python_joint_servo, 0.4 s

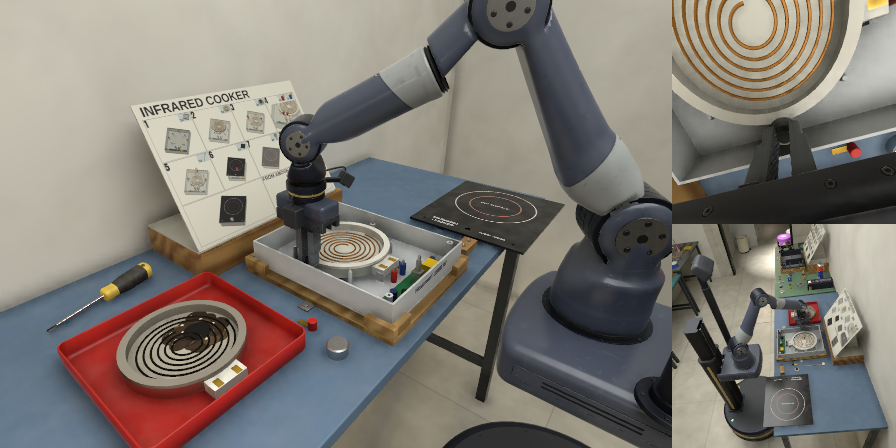R joints -27 42 77 0 61 -63, 506 231 60, 0 0 -100, -100 -1 0, 14. Torso joints 461. Base. Camera 41 719 466, 57 -69 -45, -77 -63 0
arm.servo_j([-0.475, 0.738, 1.342, 0.006, 1.062, -1.104])
arm.gripper.move(0.014)
torso.move(0.461)
base.move(0.000, 0.000, 0.000)

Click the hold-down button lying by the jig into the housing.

arm.servo_j([-0.475, 0.738, 1.341, 0.005, 1.065, -1.104])
arm.gripper.move(0.026)
